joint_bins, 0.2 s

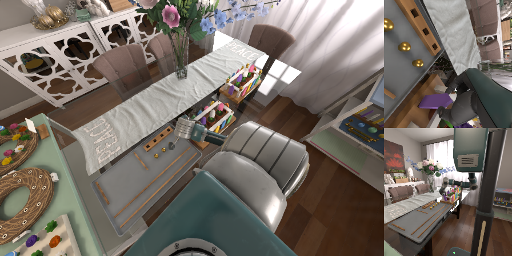R joints -14 34 -12 125 -5 -89 17, 355 -299 115, -21 -48 -85, 98 -6 -21, 17, tips 16 24 125, 15 68 125, 7 45 63, -10 42 56, -22 41 51. Torso joints 811. Base. Head -46 60. Camera 97 -52 755, 34 -36 -87, -72 -69 0

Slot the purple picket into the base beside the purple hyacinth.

111 133 150 132 150 152 132 5 128 128 128 128 128 128 128 128 128 128 128 128 128 128 128 128 128 128 128 128 128
